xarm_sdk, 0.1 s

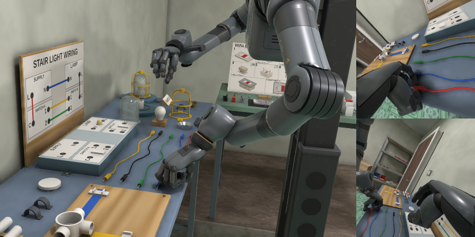R 381 -45 1106, 3 58 -82, 39 75 54, 27, tips 17 25 123, 25 68 124, 6 69 124, -13 41 67. L 294 225 854, 3 -9 -100, -82 -58 2, 10, tips 18 -28 107, 26 -64 109, 6 -44 75, -13 -40 67. Base. Camera 194 1232 1366, 10 -95 -30, -99 -12 6
right.set_servo_cartesian([380.7, -45.4, 1106.2, 146.6, -11.6, 160.3])
right.set_gripper_position(242)
right.move_thumb(17.2, 24.8, 123.4)
right.move_index(25.5, 68.5, 124.5)
right.move_middle(5.6, 68.8, 124.2)
right.move_ring(-13.1, 40.5, 66.9)
left.set_servo_cartesian([294.4, 225.2, 853.7, 178.6, -5.5, -54.7])
left.set_gripper_position(85)
left.move_thumb(17.6, -28.0, 107.4)
left.move_index(25.5, -64.4, 109.1)
left.move_middle(5.6, -43.7, 75.1)
left.move_ring(-13.1, -40.3, 66.6)
base.move(0.0, 0.0, 0.0)

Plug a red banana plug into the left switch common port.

right.set_servo_cartesian([380.7, -45.5, 1106.2, 146.6, -11.6, 160.3])
right.set_gripper_position(245)
right.move_thumb(16.6, 24.8, 123.4)
right.move_index(25.3, 68.7, 124.5)
right.move_middle(5.6, 69.0, 124.3)
right.move_ring(-13.1, 39.9, 66.8)
left.set_servo_cartesian([294.5, 225.1, 847.6, 178.6, -5.5, -54.7])
left.set_gripper_position(82)
left.move_thumb(17.6, -27.7, 107.5)
left.move_index(25.5, -64.5, 109.1)
left.move_middle(5.6, -44.1, 75.0)
left.move_ring(-13.1, -40.3, 67.0)
